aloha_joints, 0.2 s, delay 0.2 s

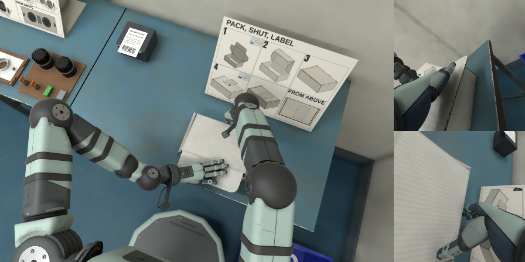R joints 114 -13 15 67 10 -40 -44, 559 -59 889, -26 -44 -86, 52 68 -51, 81, tips 12 -10 103, 18 90 104, 3 89 105, -11 90 102. L joints 96 32 36 130 -24 37 -99, 375 -4 871, 20 -29 -93, -53 77 -36, 26, tips 46 -87 63, 23 -121 81, 4 -131 84, -15 -121 83. Torso joints 746. Base. Camera 250 -38 1777, 28 11 -95, 36 -93 -1
[1.683, 0.555, 0.625, 2.277, -0.411, 0.648, -1.734, 0.32, 0.046, -0.087, 0.063, 0.023, -0.121, 0.081, 0.004, -0.131, 0.084, -0.015, -0.121, 0.083, 1.995, -0.219, 0.270, 1.167, 0.175, -0.694, -0.777, 1.00, 0.012, -0.010, 0.103, 0.018, 0.090, 0.104, 0.003, 0.089, 0.105, -0.011, 0.090, 0.102, 0.746, 0.000, 0.000, 0.000]

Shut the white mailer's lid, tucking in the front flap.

[1.584, 0.542, 0.610, 2.259, -0.501, 0.668, -1.842, 0.31, 0.046, -0.088, 0.063, 0.023, -0.121, 0.081, 0.003, -0.130, 0.084, -0.016, -0.122, 0.078, 2.047, -0.106, 0.317, 1.363, 0.111, -0.446, -0.762, 1.00, 0.013, -0.010, 0.103, 0.018, 0.089, 0.104, 0.003, 0.090, 0.105, -0.011, 0.090, 0.102, 0.746, 0.000, 0.000, 0.000]
